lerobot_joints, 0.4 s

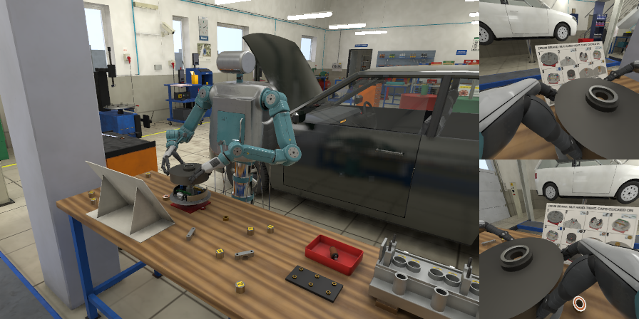R joints 14 30 -28 114 37 -54 50, 449 -91 178, 0 64 -76, 100 1 0, 96, tips 12 -13 123, 24 108 123, 7 106 125. L joints 17 32 -33 113 36 -53 54, 450 80 178, -1 -64 -77, -100 1 0, 96, tips 12 13 122, 24 -108 123, 7 -106 126. Torso joints 419. Base. Camera 1424 1064 715, -75 -58 -31, -61 79 1
{"right_j1.pos": 14.2, "right_j2.pos": 30.2, "right_j3.pos": -28.0, "right_j4.pos": 113.8, "right_j5.pos": 37.2, "right_j6.pos": -54.3, "right_j7.pos": 49.7, "right_grip.pos": 100, "right_thumb_x.pos": 12.0, "right_thumb_y.pos": -12.8, "right_thumb_z.pos": 122.5, "right_index_x.pos": 23.9, "right_index_y.pos": 108.4, "right_index_z.pos": 123.1, "right_middle_x.pos": 6.7, "right_middle_y.pos": 106.3, "right_middle_z.pos": 125.2, "left_j1.pos": 17.4, "left_j2.pos": 31.8, "left_j3.pos": -33.1, "left_j4.pos": 113.3, "left_j5.pos": 35.6, "left_j6.pos": -52.7, "left_j7.pos": 54.2, "left_grip.pos": 100, "left_thumb_x.pos": 12.0, "left_thumb_y.pos": 13.4, "left_thumb_z.pos": 122.3, "left_index_x.pos": 23.9, "left_index_y.pos": -108.2, "left_index_z.pos": 123.2, "left_middle_x.pos": 6.5, "left_middle_y.pos": -106.1, "left_middle_z.pos": 125.6, "t1.pos": 419.5, "forward.pos": 0.0, "left.pos": 0.0, "turn_left.pos": 0.0}

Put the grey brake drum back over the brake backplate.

{"right_j1.pos": 12.1, "right_j2.pos": 27.6, "right_j3.pos": -29.6, "right_j4.pos": 110.9, "right_j5.pos": 34.5, "right_j6.pos": -49.5, "right_j7.pos": 49.3, "right_grip.pos": 94, "right_thumb_x.pos": 45.0, "right_thumb_y.pos": 11.7, "right_thumb_z.pos": 124.7, "right_index_x.pos": 30.0, "right_index_y.pos": 96.8, "right_index_z.pos": 126.0, "right_middle_x.pos": 6.7, "right_middle_y.pos": 106.1, "right_middle_z.pos": 125.3, "left_j1.pos": 15.1, "left_j2.pos": 29.2, "left_j3.pos": -34.4, "left_j4.pos": 110.3, "left_j5.pos": 32.7, "left_j6.pos": -47.9, "left_j7.pos": 54.0, "left_grip.pos": 94, "left_thumb_x.pos": 45.0, "left_thumb_y.pos": -9.0, "left_thumb_z.pos": 124.4, "left_index_x.pos": 30.0, "left_index_y.pos": -98.7, "left_index_z.pos": 126.0, "left_middle_x.pos": 6.6, "left_middle_y.pos": -106.1, "left_middle_z.pos": 125.6, "t1.pos": 420.2, "forward.pos": -0.1, "left.pos": -0.1, "turn_left.pos": 0.0}
